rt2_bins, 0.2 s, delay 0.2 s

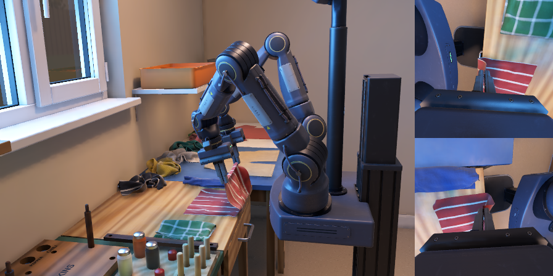R 330 -165 895, -27 0 -96, -96 0 27, 3. L 331 61 894, -27 0 -96, 96 0 -27, 3. Base. Camera 41 1355 1353, 25 -94 -23, -97 -25 -4

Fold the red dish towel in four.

0 145 128 120 128 136 128 243 145 128 119 128 136 128 243 128 128 128
